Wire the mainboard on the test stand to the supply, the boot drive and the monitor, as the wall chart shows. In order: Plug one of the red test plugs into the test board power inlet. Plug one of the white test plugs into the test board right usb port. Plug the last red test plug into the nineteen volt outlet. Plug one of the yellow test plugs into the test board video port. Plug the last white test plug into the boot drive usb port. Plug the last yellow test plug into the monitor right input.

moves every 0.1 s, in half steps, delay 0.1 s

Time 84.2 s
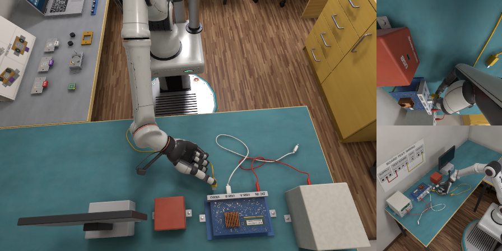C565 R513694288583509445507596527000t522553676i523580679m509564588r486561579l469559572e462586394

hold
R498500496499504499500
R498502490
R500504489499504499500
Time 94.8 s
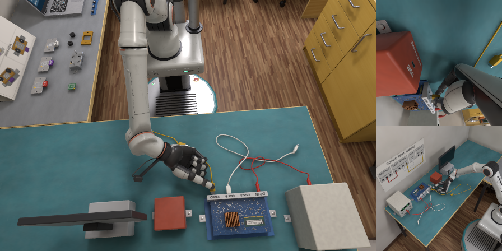C565 R512695284583507445513594533000t519554677i522581679m510564588r486561579l469559572e460589390

R501498493
R500498494
R500496494t502513496i503486495
R500498494t502514495i503484494
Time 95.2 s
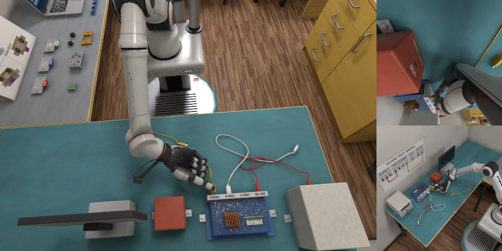C565 R512695282583508445513594533000t518554677i523581679m510564588r486561579l469559572e460590389

Rt503516495i503481494
Rt503517494i503479492
Rt504519493i504477491
Rt505521493i505475490
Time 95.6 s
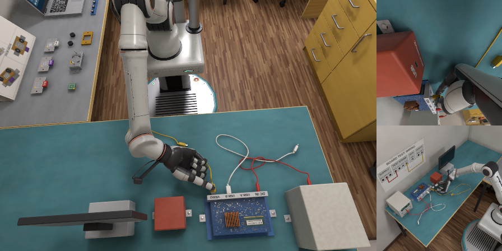C565 R512695282583508445513594533000t517555676i523581679m510564588r486561579l469559572e460591389

hold
hold
hold
hold
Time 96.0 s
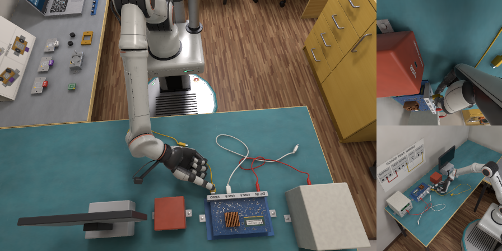C565 R512695282583508445513594533000t517556676i525581679m510564588r486561579l469559572e460591388

R499494501t504518494i501477491
R499494507t505517495i501478492
R499496513t505517494i502479492
R499498518t504512496i502485495
R499498518t504508498i501490497
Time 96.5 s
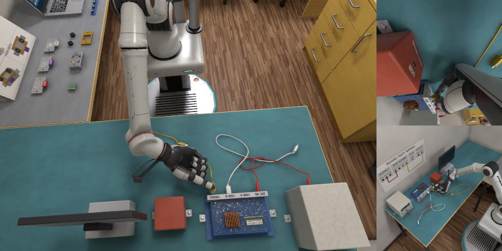C565 R512695284583507445513594532000t518555676i524580679m510564588r486561579l469559572e460589390

R499498516
R497496509t503508498m499500501
R499498504
hold
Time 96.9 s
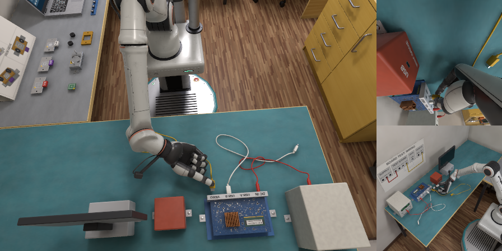C565 R511695286583507444513594532000t519554677i523581679m509564589r486561579l469559572e460588391

hold
hold
R503498497501500499500i501490497r500500501l501500501
R504498493506500497500
R507500490506500497500
